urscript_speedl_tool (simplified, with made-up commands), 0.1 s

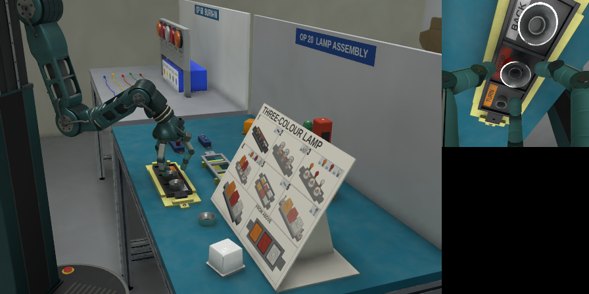R -149 553 1314, 0 100 0, -99 0 -17, 57, tips 0 -37 152, 31 18 152, -32 19 152. Base. Camera 608, 0 35 94, 100 -1 0

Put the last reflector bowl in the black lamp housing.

speedl(in_tool([0.126, -0.034, -0.079, 0.01, 0.00, 0.22]), a=5)
rq_move(158)
set_thumb([0.000, 0.000, 0.000])
set_index([0.000, 0.000, 0.000])
set_middle([0.000, 0.000, 0.000])
set_base([0.000, 0.000, 0.00])
